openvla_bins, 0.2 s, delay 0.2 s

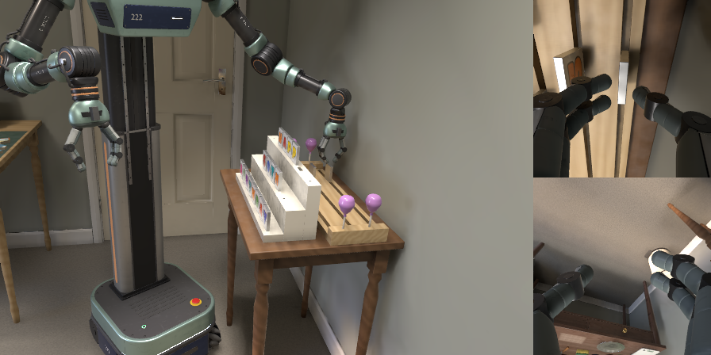R -406 -36 1017, 8 97 22, 73 -21 65, 56, tips 0 -37 145, 12 36 146, -12 36 146. L 247 -72 1637, -10 93 36, 97 0 25, 20, tips 0 19 145, 12 -18 147, -12 -18 147. Base. Camera 630, 6 -93 -37

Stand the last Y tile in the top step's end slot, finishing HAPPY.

128 128 128 128 128 128 114 128 128 128 128 128 128 128 128 128 128 133 129 128 128 128 12 128 126 128 128 131 128 128 130 128 128 128 128
